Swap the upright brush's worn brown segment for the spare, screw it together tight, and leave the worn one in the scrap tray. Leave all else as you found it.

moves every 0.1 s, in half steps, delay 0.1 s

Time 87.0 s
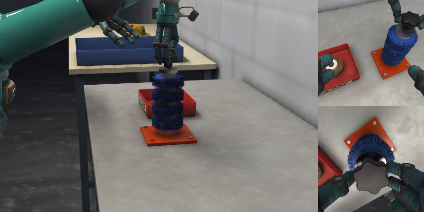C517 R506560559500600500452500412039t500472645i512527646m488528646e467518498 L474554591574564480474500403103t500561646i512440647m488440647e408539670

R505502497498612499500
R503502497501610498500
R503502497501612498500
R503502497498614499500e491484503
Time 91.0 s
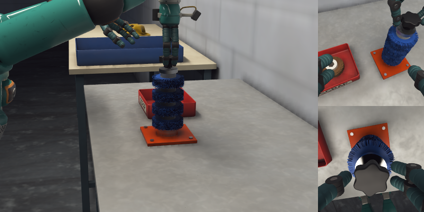C517 R507560559500600500513500401053t500465645i512535646m488535647e468520498 L474554591574565480474500403103t500561646i512440647m488440647e409539670

R500500500500390500500
R499498502502390501500
R500500500501392503500
R500500500500392500500
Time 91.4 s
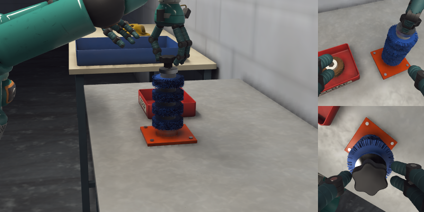C517 R507560559500600500581500442053t500465645i512535646m488535647e468522498 L474554591574564480474500403103t500561646i512440647m488440647e409539670

R500500500500392500500
R500500500500390500500
R500500500500390500500e501502503
R500500500500398500500
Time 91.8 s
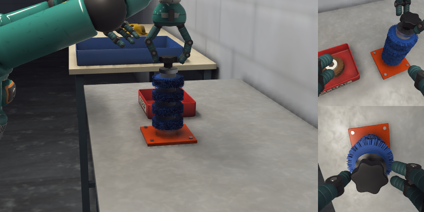C517 R507560558500600500598500517053t500465645i512535646m488535647e469524498 L474554591574565480474500403103t500561646i512440647m488440647e409539670

R500500500500436500500
R500500500500474500500
hold
hold
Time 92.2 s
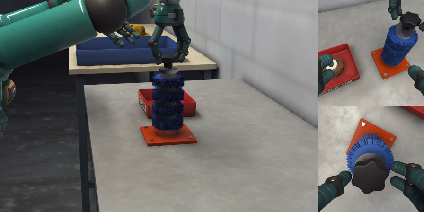C517 R507560558500600500578500562053t500465645i512535646m488535647e469524498 L474554591574565480474500403103t500561646i512440647m488440647e409539670

Rt500504501i500496501m500495500
Rt500511501i500489501m500488500
Rt500511500i500488500
Rt500502499i500500499m500499499
Rt500506497i500499498m500500498
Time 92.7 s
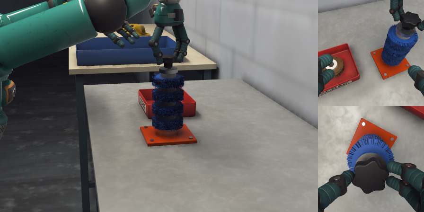C517 R507560558500600500578500562042t500469647i512529647m488527647e469524498 L474554591574564480474500403103t500561646i512440647m488440647e409539670

R502502501t500512496i500495498m500496498
R502502501500508500500t500513496i500493498m500494498
R502500501500546500500t500516496i500490498m500491498
R502500501500586500500
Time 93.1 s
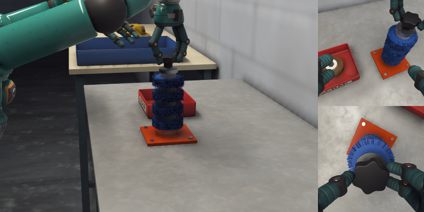C517 R507560558500600500579500561041t500469645i512529646m488526646e469524498 L474554591574564480474500403103t500561646i512440647m488440647e409539670

R502500501500606500500
R502500501500612500500
R502500501500612500500e496490499
R504500501501612498500
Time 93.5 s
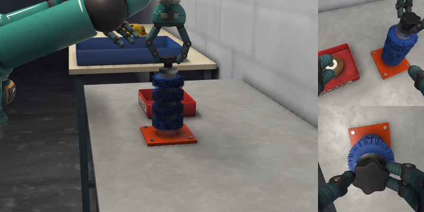C517 R506560558500600500600500495040t500470645i512528646m488526645e469523498 L474554591574564480474500403103t500561646i512440647m488440647e409539670

R504500501501612498500
R504500501500612500500
R504500501500612500500
R504500501498612499500e492484499
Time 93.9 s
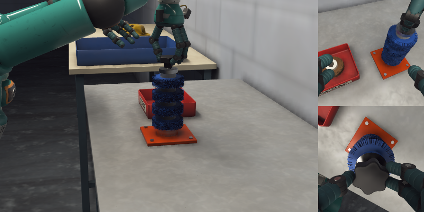C517 R506560558500600500565500424040t500470645i512528646m488526645e468522498 L474554591574564480474500403103t500561646i512440647m488440647e409539670

R504500501499612497500
R504500501499614497500
R504500499501612498500
R504500499500614500500
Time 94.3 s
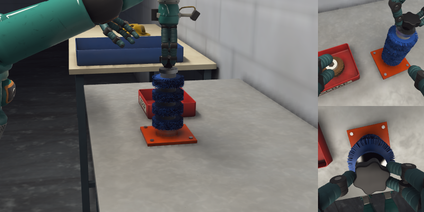C517 R506560559500600500501500400040t500471645i512528646m488526646e467519498 L474554591574564480474500403103t500561646i512440647m488440647e409539670

R504502499500612500500
R503502499498614499500
R503502497498612499500
R503502499499612497500e492484499
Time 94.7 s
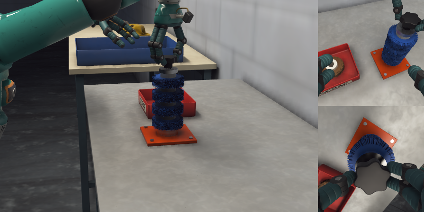C517 R507560559500600500420500439040t500471645i512529646m488527646e467517498 L474554591574565480474500403103t500561646i512440647m488440647e409539670

R503502499499610497500t500513497i500489498m500489498
R501502498500610500500
R501502498500612500500
R501502498500612500500
